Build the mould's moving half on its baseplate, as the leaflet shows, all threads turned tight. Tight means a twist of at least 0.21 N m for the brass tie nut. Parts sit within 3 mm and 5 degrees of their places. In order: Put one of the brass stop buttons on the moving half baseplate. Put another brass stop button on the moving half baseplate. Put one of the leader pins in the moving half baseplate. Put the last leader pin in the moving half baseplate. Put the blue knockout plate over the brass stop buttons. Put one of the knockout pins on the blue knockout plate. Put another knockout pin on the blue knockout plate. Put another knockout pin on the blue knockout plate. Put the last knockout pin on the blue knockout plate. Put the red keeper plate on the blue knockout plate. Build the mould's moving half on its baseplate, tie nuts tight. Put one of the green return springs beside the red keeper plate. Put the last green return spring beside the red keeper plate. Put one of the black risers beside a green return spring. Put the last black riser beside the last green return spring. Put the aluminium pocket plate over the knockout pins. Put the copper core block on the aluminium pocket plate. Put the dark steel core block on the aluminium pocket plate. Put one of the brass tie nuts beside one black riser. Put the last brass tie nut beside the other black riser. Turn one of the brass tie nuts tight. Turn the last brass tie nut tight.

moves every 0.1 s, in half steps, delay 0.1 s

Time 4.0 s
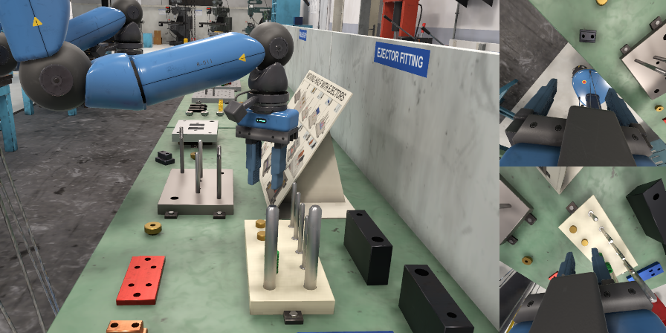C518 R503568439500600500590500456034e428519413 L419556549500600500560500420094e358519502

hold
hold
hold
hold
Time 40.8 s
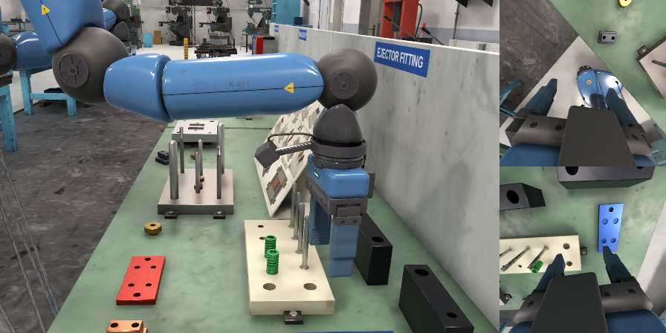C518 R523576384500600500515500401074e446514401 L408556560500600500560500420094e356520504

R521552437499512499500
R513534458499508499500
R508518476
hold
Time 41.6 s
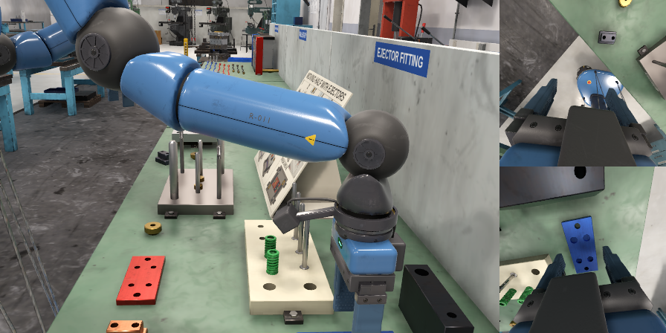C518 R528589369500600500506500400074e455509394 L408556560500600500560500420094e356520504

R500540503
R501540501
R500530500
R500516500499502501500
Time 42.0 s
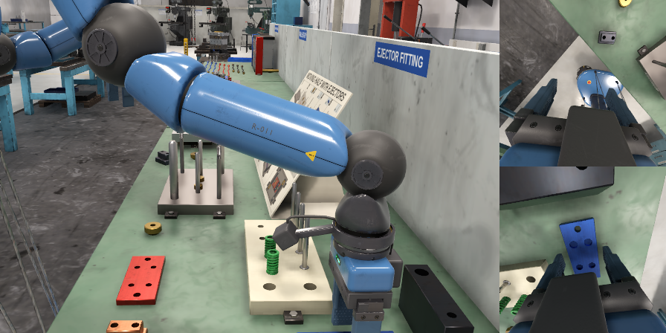C518 R528595370500600500506500400074e458507393 L408556560500600500560500420094e356520504

R500504500
R500498500500500500500
hold
R500500500500500500460
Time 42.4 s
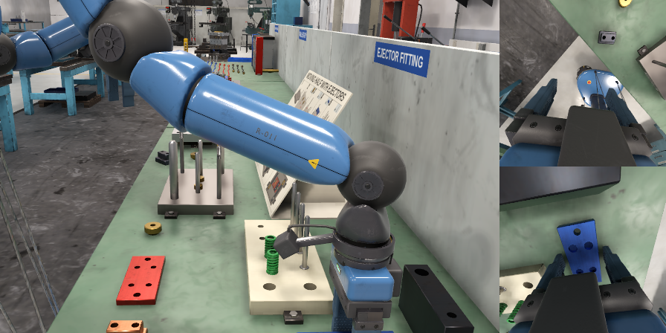C518 R528598370500600500505500400074e459506393 L408556560500600500560500420094e356520504

R499500501500500500460
R500498500500500500460
hold
R499500499500500500460
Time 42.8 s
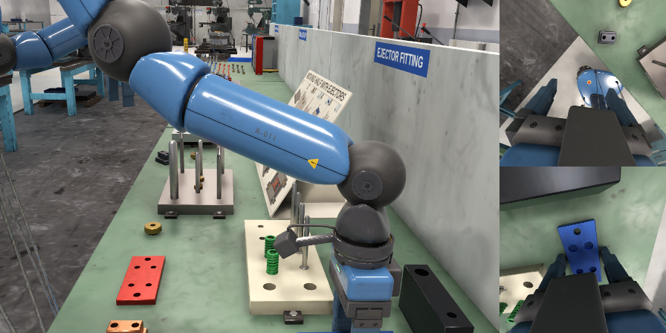C518 R528597370500600500505500400061e459506393 L408556560500600500560500420094e356520504

R499500501500500500460
R499498501500500500490
R497482506500498500490
R492460515500494500490
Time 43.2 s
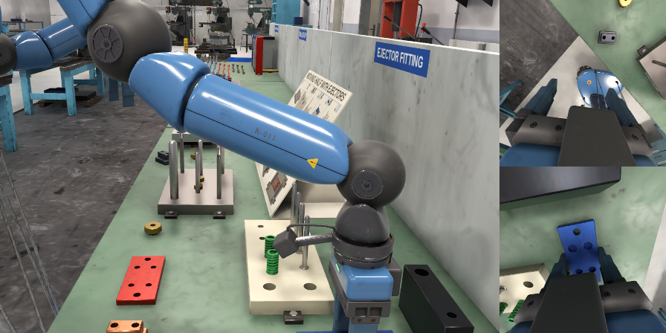C518 R528597370499600500505500400055e459506393 L408556560500600500560500420094e356520504

R483438537500486500500
R473422560500480500500
R465418578500474500500
R459422591501470501500
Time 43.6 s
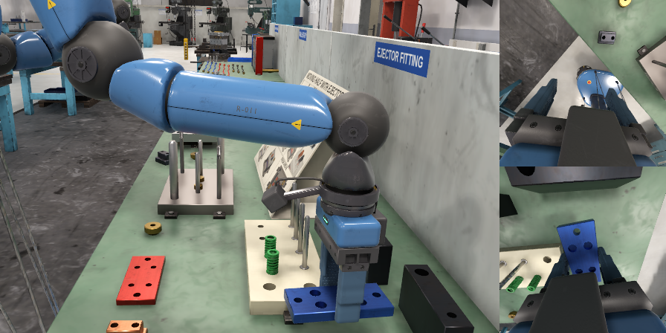C518 R524583379500600499517499401055e449512398 L409556560500600500560500420094e356520504

R454428601501468501500
R454436604503466500500
R451452609503462500500
R448468615501460501500
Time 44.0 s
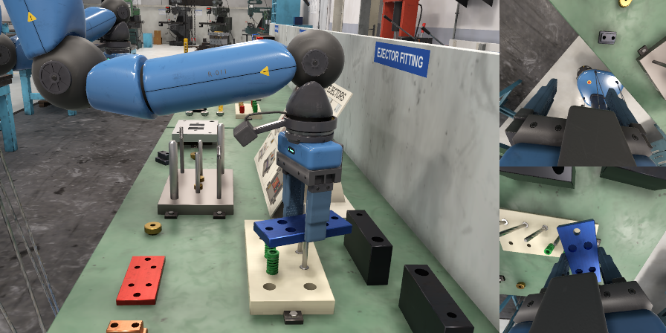C518 R514568401500600500541500409055e436517406 L408556560500600500560500420094e356519504

R446478619500460500500
R445482620500460500500
R445486620501460501500
R446488622501460501500
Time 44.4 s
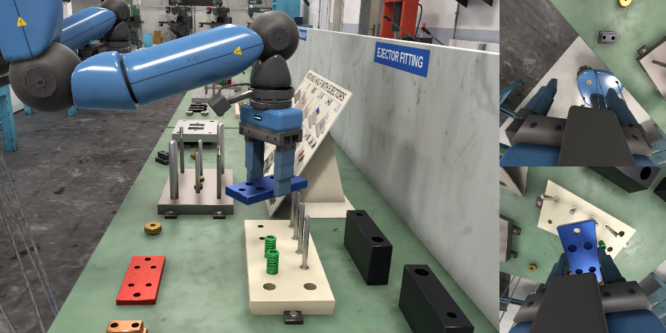C518 R502564427500600499566499425055e426519410 L408556560500600500560500420094e356520504

R446486622503460500500
R446486619503460500500
R445488620501460501500
R444488623501460501500
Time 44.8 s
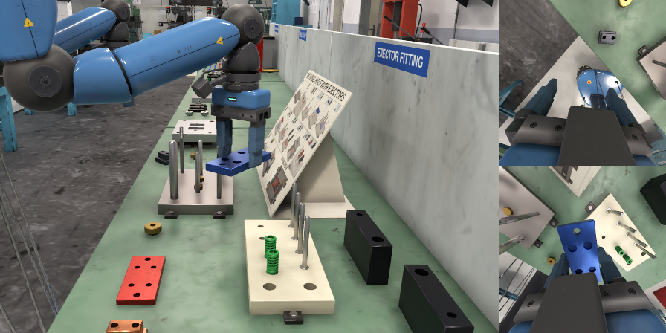C518 R490561453500600500585500448055e422520413 L408556560500600500560500420094e356519504

R446490625501460501500
R447494623503458500500
R446498622503458500500
R446500622501460501500
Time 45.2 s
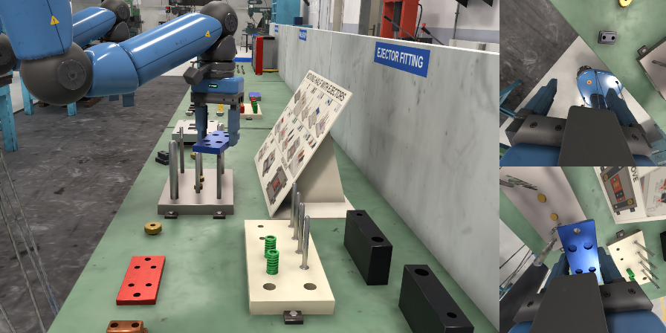C518 R478560479500600500597500477055e425519421 L408556560500600500560500420094e356519504

R452508608501466501500
R460520590503470500500
R471526564501478499500
R484524536500488500500
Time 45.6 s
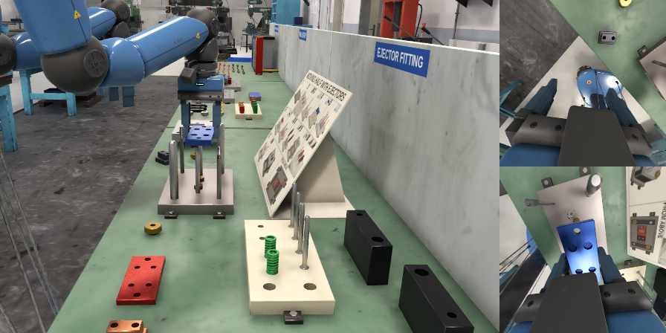C518 R468563501500600500600500501055e427516432 L408556560500600500560500420094e356520504

R494516517
hold
hold
hold
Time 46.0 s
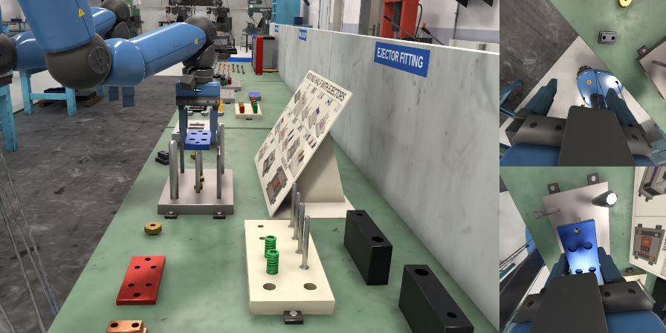C518 R467566504499600500600501504055e428515435 L408556560500600500560500420094e356520504

R499510501
R499522501
R500530500
R500536500
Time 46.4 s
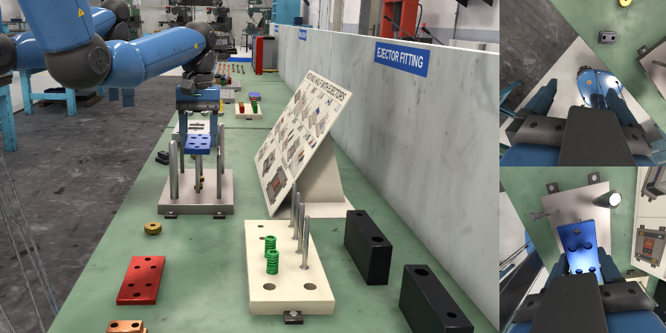C518 R467569504499600500600501504055e428515435 L408556560500600500560500420094e356520504

R500550500
R500562500
R500562500
R500554500
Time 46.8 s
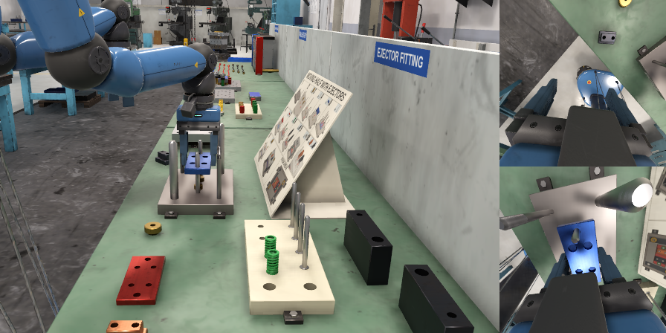C518 R467582504499600500600501504055e428515435 L408556560500600500560500420094e356520504

R499538499
R499522499
R500510500
hold
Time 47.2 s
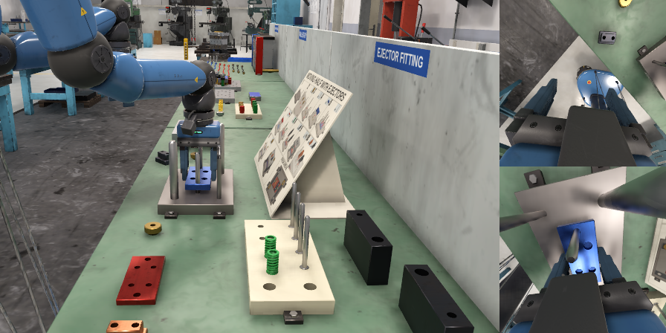C518 R467589504500600500600500504055e428515436 L408556560500600500560500420094e356519504

hold
hold
R499504499500500500511
hold
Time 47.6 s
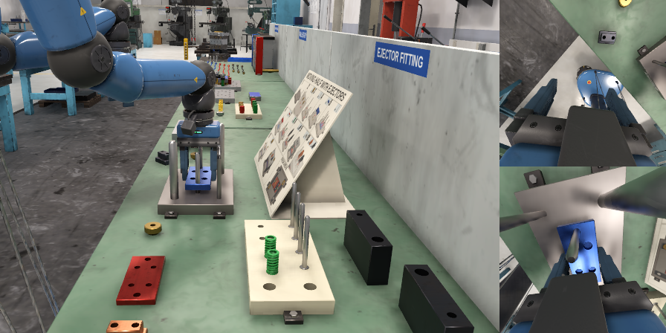C518 R467589504500600500600500504055e429515436 L408556560500600500560500420094e356519504

hold
hold
hold
hold
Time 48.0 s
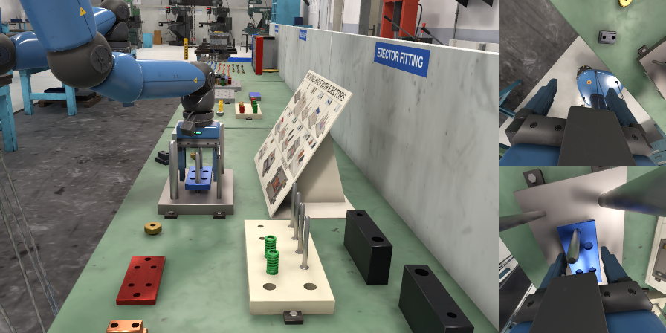C518 R467590504500600500600500504066e428515436 L408556560500600500560500420094e356520504

R500496500 L499500501
R500482497 L487500509
R503464494501502501500 L474498519
R511440488500508500500 L459498529
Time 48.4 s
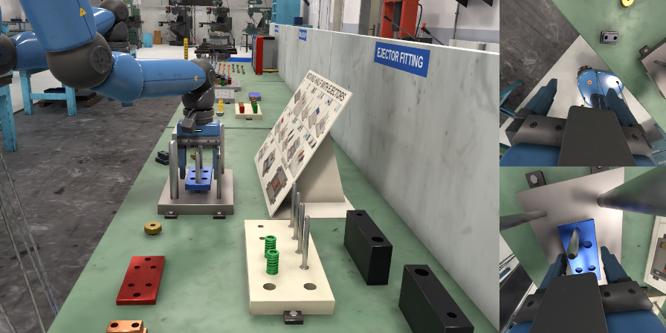C518 R467587504500600500600500504066e428515435 L407556562500600500560500420094e356520504

R518422478500514500500 L452500536
R533414462500524500500 L459500529
R548418446499536501500 L474500519
R564434431499546501500 L488500508
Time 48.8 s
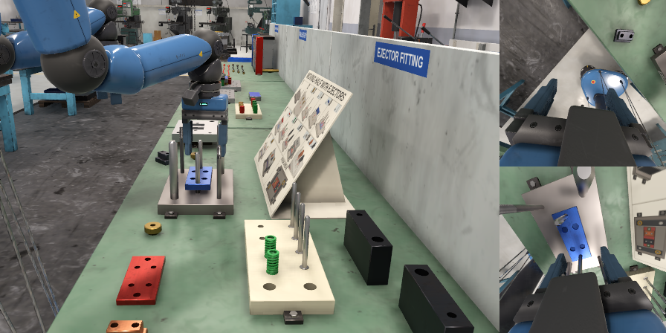C518 R473570497500600501599500490066e428516431 L398556568500600500560500420094e355520505

R573452420499550499500
R578472413499554499500 L501498499
R579488412499558501500
R579500412499558501500
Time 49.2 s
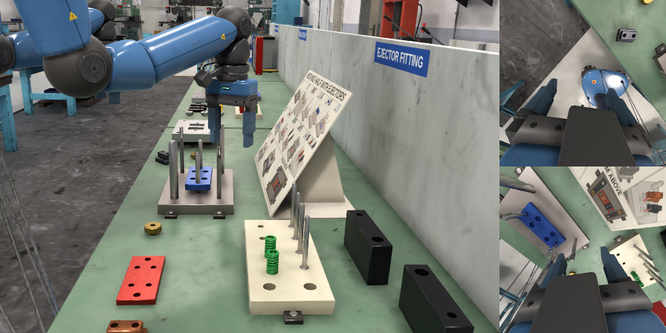C518 R489561480500600501588500453066e431517426 L397556569500600500560500420094e355520505

R578508413499556499500
R578512413499556499500
R573512417499554499500
R564510428499546499500
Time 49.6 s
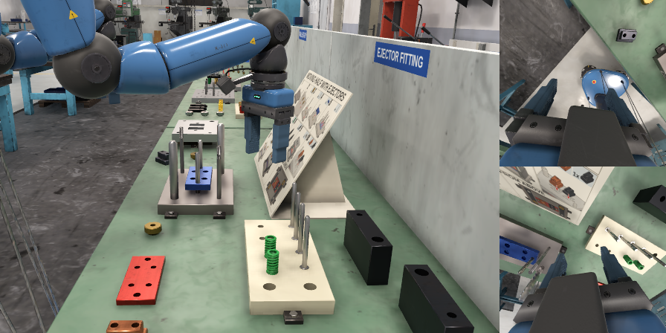C518 R506563461500600501560501420066e436516422 L397556569500600500560500420094e355520505

R552508442499536499500
R536506459499526499500
R522504477499516499500
R509502489500508500500
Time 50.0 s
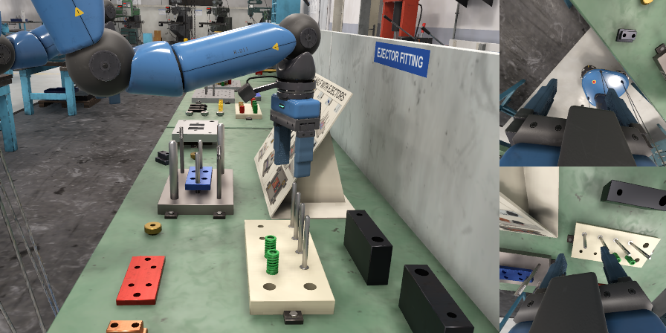C518 R516565450500600500539500408066e441515420 L397556569500600500560500420094e355520505

hold
hold
hold
R500500500499500499460
R500500500500500500460
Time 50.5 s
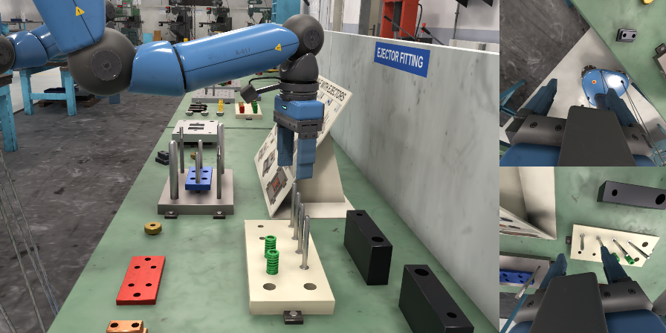C518 R516565449500600500537500407066e442515420 L397556569500600500560500420094e355520505

R500498500500500500460
R500498500
hold
R500500500500500500463
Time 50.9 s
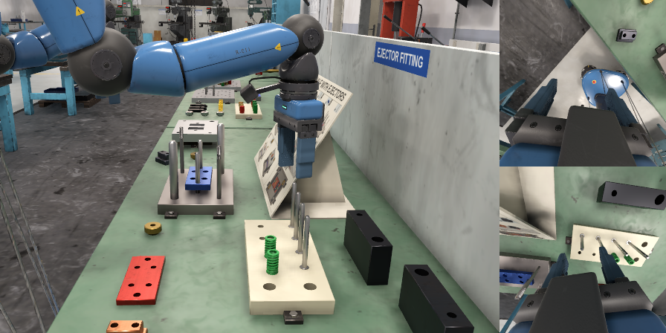C518 R516565449501600500537500407054e442515420 L397556569500600500560500420094e355520505

hold
hold
hold
hold
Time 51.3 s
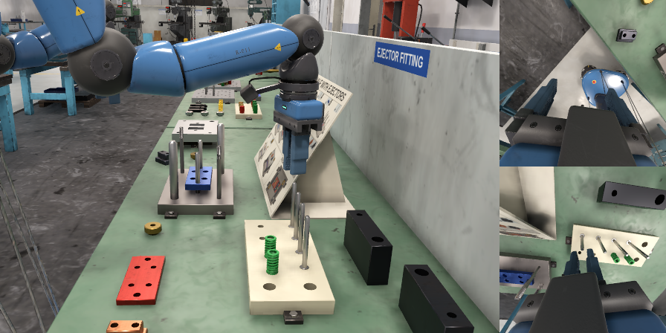C518 R516565449501600500537500407017e442515420 L397556569500600500560500420094e355520505

R500508500
R501526501
R503544503
R503558503
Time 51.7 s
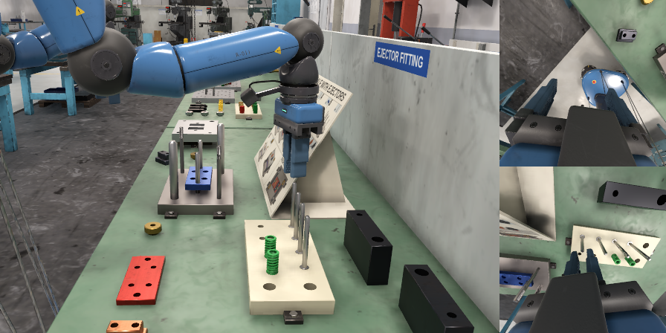C518 R517567449500600500537500407017e442515420 L397556569500600500560500420094e355520505

R501556501
R500540500
R500520500
R499506499
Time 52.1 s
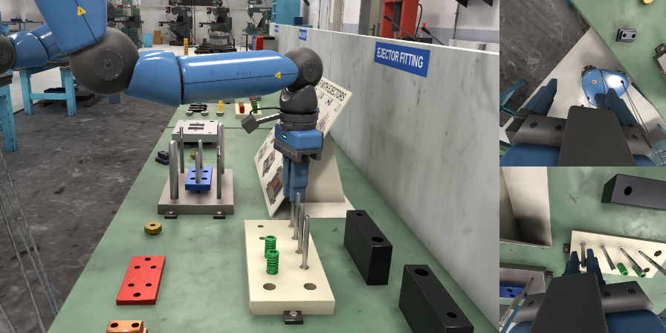C518 R517579450500600500537500407017e443515420 L397556569500600500560500420094e355520505

hold
hold
hold
R500500500500498500483
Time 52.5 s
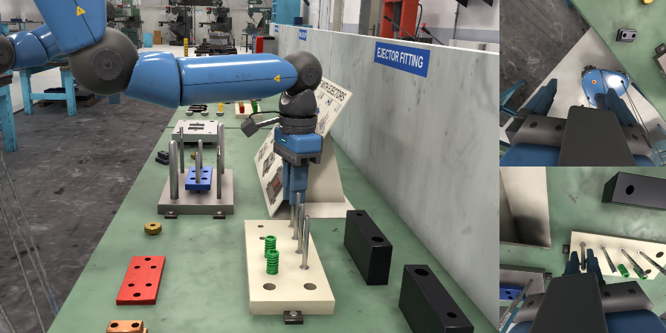C518 R517579449501600500537500407017e443515420 L397556569500600500560500420094e355520505

hold
hold
hold
hold
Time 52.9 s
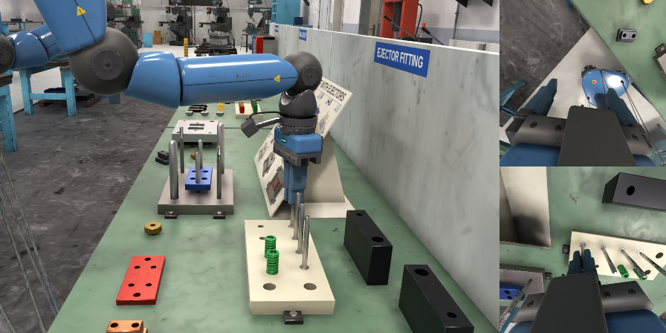C518 R517580449501600500537500407007e443515420 L397556569500600500560500420094e355520505

hold
R500490500
R499474501
R492456510500502500500
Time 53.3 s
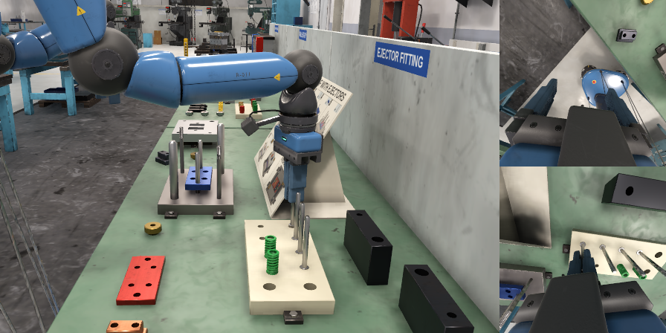C518 R517578449501600500537500407007e442515420 L397556569500600500560500420094e355520505

R483438520499504501500
R465436542499506501500
R447448570500510500500
R435464586501514501500
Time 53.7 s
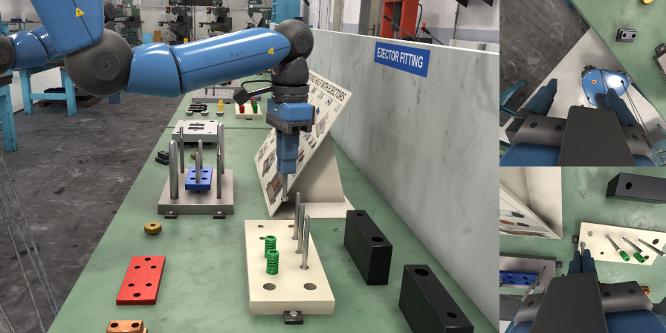C518 R512566456501600499534499406007e441515421 L397556569500600500560500420094e355520505

R429470591501516501500
R426474594501516501500
R427476596501514501500
R429480594501514501500
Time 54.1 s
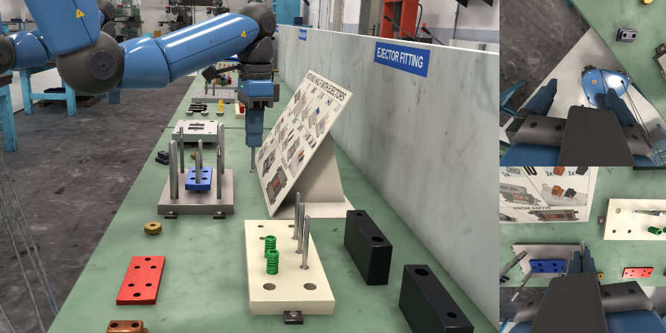C518 R496559477500600500522499403007e436516426 L397556569500600500560500420094e355520505

R427490596501516501500
R427504596501516501500
R429518594500514500500
R438532583500512500500
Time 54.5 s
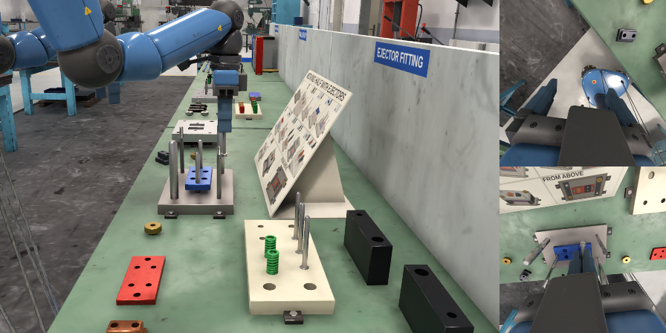C518 R480558497500600499511499401007e433514434 L397556569500600500560500420094e355520505

R452546563501510501500
R470548541
R483538520503504500500
R494524508
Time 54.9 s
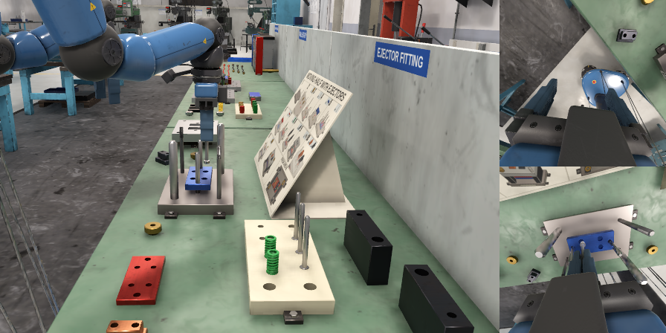C518 R471568510500600499505499400007e431512441 L397556569500600500560500420094e355520505

hold
hold
hold
hold
R500508500
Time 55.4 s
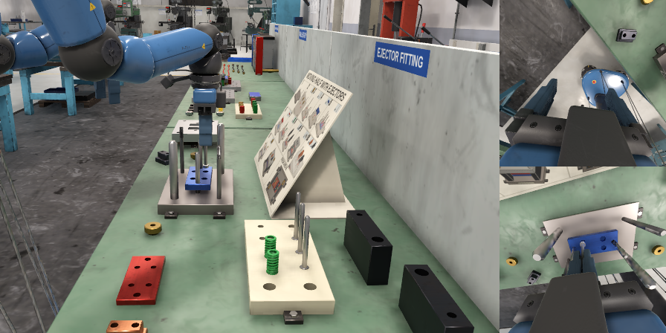C518 R470570510500600500504500400007e431512441 L397556569500600500560500420094e355520505

R500518500
R499520499
R499516499
R500510500
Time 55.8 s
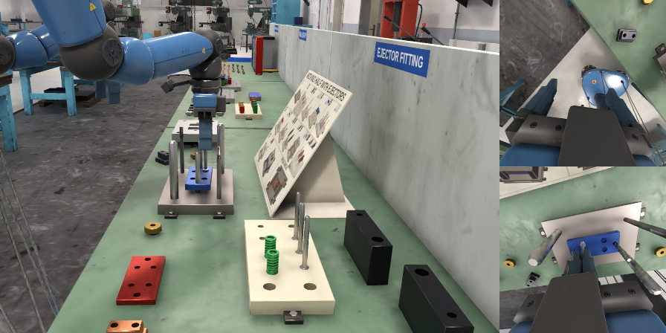C518 R470573510500600500504500400007e431512441 L397556569500600500560500420094e355520505

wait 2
R500502500500500500510
hold
L500500500
hold
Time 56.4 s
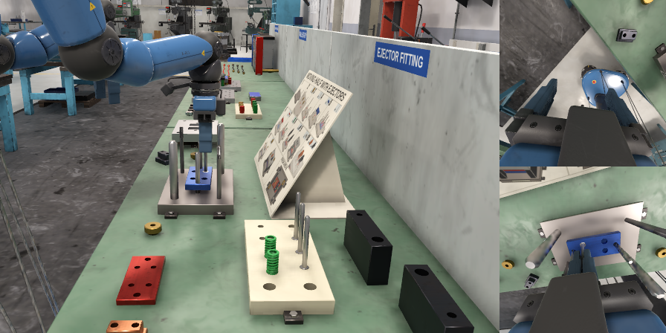C518 R470574510500600500504500400007e431512441 L397556569500600500560500420094e355520505

hold
hold
R500488500
R499470499
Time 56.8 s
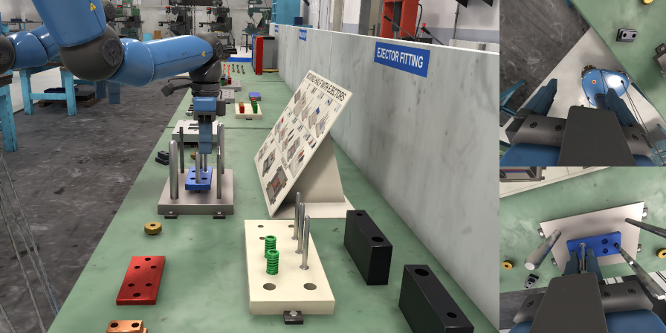C518 R470574510500600500504500400017e431512441 L397556569500600500560500420094e355520505

R500446494
R502420490
R510418469
R521438437
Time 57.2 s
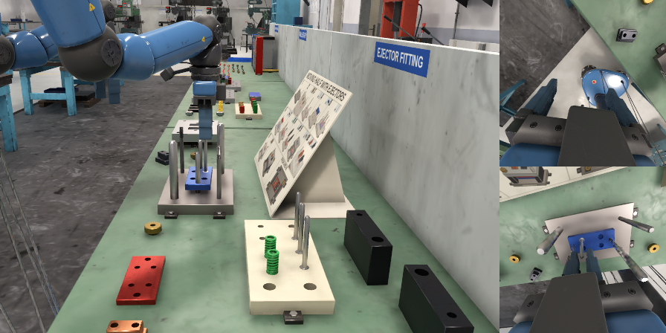C518 R471563509500600500504500400017e431513440 L397556569500600500560500420094e355520505

R536462408499502501500
R546480390
R553494382
R558502383
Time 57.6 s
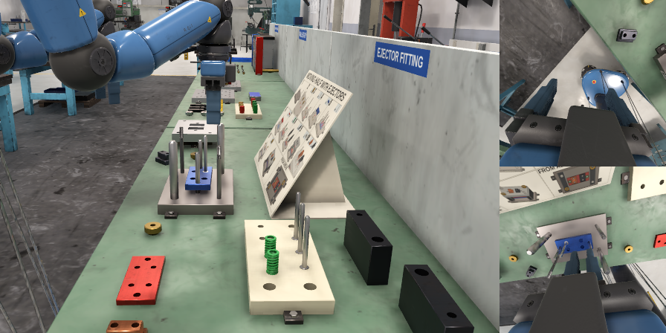C518 R478553492500600500504500400017e430516431 L397556569500600500560500420094e355520505

R562508387499502499500
R568512390
R573516393497502500500
R579520396
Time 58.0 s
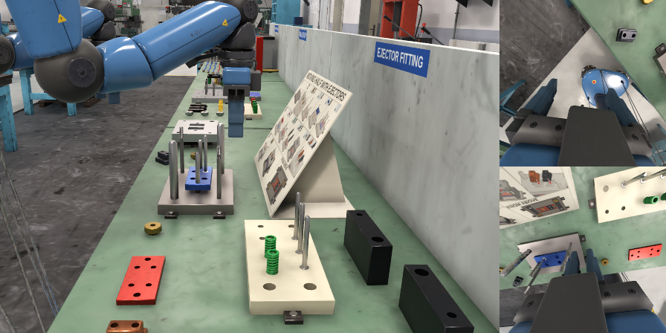C518 R491554467500600501503501400017e430518421 L397556569500600500560500420094e355520505

R583522401499502499500
R587524405
R578538419499502499500
R561560439
